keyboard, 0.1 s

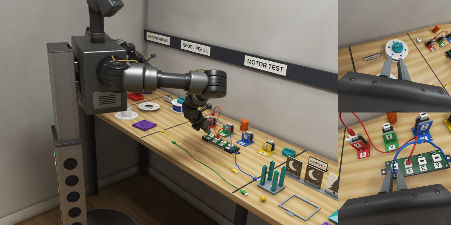R 225 753 1588, 50 74 44, 65 1 -76, 12. L -30 622 2041, 76 65 9, 12 0 -99, 18. Base. Camera 1615, 1 38 92, 100 -3 0

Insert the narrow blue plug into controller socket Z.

R> d3 w3 x12
